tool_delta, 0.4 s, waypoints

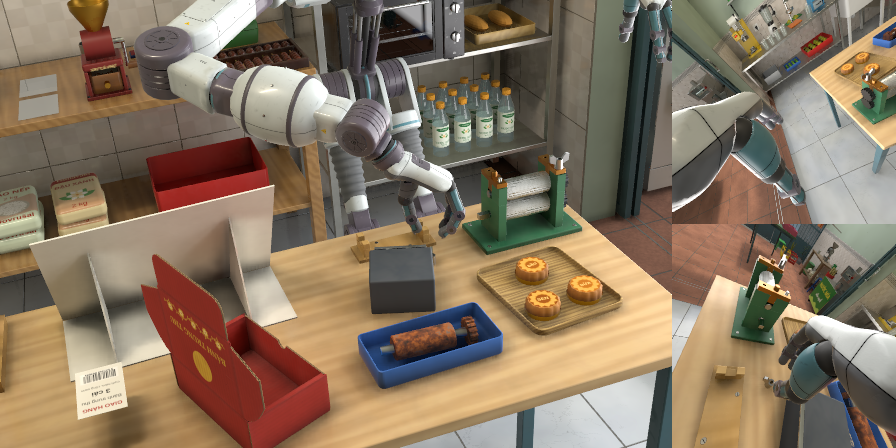R 112 870 1424, 0 100 0, 99 0 -14, 32, tips 21 32 153, 30 84 155, 6 84 154. L 611 660 1761, 0 100 0, -32 0 95, 119, tips 21 14 152, 30 -130 154, 6 -130 154. Base. Camera 959, -4 51 86, 100 9 0

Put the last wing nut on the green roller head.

R501500534500500496500t500501500i500499500m500499500 L500500500 B500500500
